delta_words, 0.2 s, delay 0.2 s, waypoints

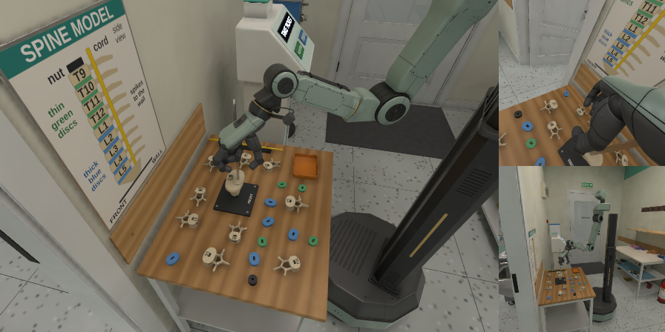R -30 555 542, 5 98 -17, -97 1 -24, 30, tips 21 22 136, 22 89 131, 8 52 89, -14 49 79. Base. Camera 825, -1 71 71, 100 1 0

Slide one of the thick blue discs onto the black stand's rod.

R right 40 down 50 near 8 tipnear 5 ccw 16 tipright 2 open 1t501501493i500501499m500501501r500500500
